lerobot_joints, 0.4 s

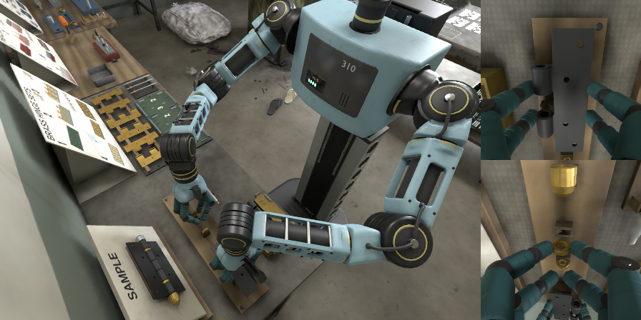R joints 50 18 -53 81 57 -84 -136, 539 -25 883, 11 33 -94, -99 -2 -12, 15, tips 19 -15 131, 19 17 131, -19 10 129, -19 -10 129. L joints 56 27 -59 82 -122 98 45, 527 144 875, 0 0 -100, 100 1 0, 51, tips 18 34 130, 19 -33 131, -19 -33 131, -19 34 131. Torso joints 715. Base. Camera 652 315 1565, -38 -49 -79, -79 61 1
{"right_j1.pos": 50.3, "right_j2.pos": 18.0, "right_j3.pos": -53.0, "right_j4.pos": 81.3, "right_j5.pos": 57.0, "right_j6.pos": -83.6, "right_j7.pos": -135.9, "right_grip.pos": 14, "right_thumb_x.pos": 18.6, "right_thumb_y.pos": -14.8, "right_thumb_z.pos": 130.7, "right_index_x.pos": 18.6, "right_index_y.pos": 16.6, "right_index_z.pos": 130.8, "right_middle_x.pos": -18.6, "right_middle_y.pos": 10.3, "right_middle_z.pos": 128.8, "right_ring_x.pos": -18.6, "right_ring_y.pos": -10.3, "right_ring_z.pos": 128.8, "left_j1.pos": 55.8, "left_j2.pos": 26.8, "left_j3.pos": -59.2, "left_j4.pos": 81.7, "left_j5.pos": -122.4, "left_j6.pos": 97.5, "left_j7.pos": 44.9, "left_grip.pos": 46, "left_thumb_x.pos": 18.3, "left_thumb_y.pos": 33.9, "left_thumb_z.pos": 130.5, "left_index_x.pos": 18.6, "left_index_y.pos": -33.3, "left_index_z.pos": 130.9, "left_middle_x.pos": -18.6, "left_middle_y.pos": -32.9, "left_middle_z.pos": 130.8, "left_ring_x.pos": -18.6, "left_ring_y.pos": 34.4, "left_ring_z.pos": 130.9, "t1.pos": 715.3, "forward.pos": 0.0, "left.pos": 0.0, "turn_left.pos": 0.0}

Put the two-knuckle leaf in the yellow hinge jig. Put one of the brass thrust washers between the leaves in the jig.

{"right_j1.pos": 50.9, "right_j2.pos": 20.3, "right_j3.pos": -51.2, "right_j4.pos": 88.4, "right_j5.pos": 60.2, "right_j6.pos": -90.0, "right_j7.pos": -131.4, "right_grip.pos": 1, "right_thumb_x.pos": 18.6, "right_thumb_y.pos": -14.1, "right_thumb_z.pos": 130.2, "right_index_x.pos": 18.6, "right_index_y.pos": 13.6, "right_index_z.pos": 129.8, "right_middle_x.pos": -18.6, "right_middle_y.pos": 13.9, "right_middle_z.pos": 130.3, "right_ring_x.pos": -18.6, "right_ring_y.pos": -14.0, "right_ring_z.pos": 130.3, "left_j1.pos": 57.9, "left_j2.pos": 30.7, "left_j3.pos": -61.8, "left_j4.pos": 90.9, "left_j5.pos": -117.8, "left_j6.pos": 99.5, "left_j7.pos": 23.0, "left_grip.pos": 32, "left_thumb_x.pos": 18.3, "left_thumb_y.pos": 15.9, "left_thumb_z.pos": 126.5, "left_index_x.pos": 18.6, "left_index_y.pos": -6.3, "left_index_z.pos": 123.9, "left_middle_x.pos": -18.6, "left_middle_y.pos": -6.9, "left_middle_z.pos": 123.8, "left_ring_x.pos": -18.6, "left_ring_y.pos": 7.4, "left_ring_z.pos": 123.9, "t1.pos": 715.5, "forward.pos": 0.0, "left.pos": 0.0, "turn_left.pos": 0.0}
